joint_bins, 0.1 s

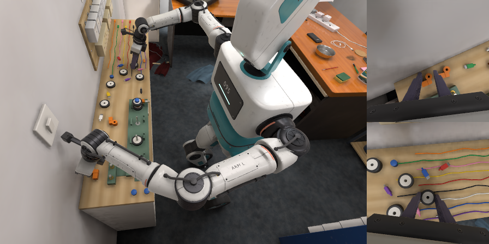R joints 81 90 -93 94 -98 65 -151, 426 -575 836, 24 -9 -97, -39 -92 0, 46. L joints 88 13 -95 58 83 -64 23, 672 59 873, 34 -15 -93, -41 -91 0, 37. Torso joints 327. Base. Camera 460 404 1617, -23 -53 -82, -96 26 10

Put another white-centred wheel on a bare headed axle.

130 129 130 129 128 132 128 71 128 128 128 128 128 128 128 73 128 128 128 128
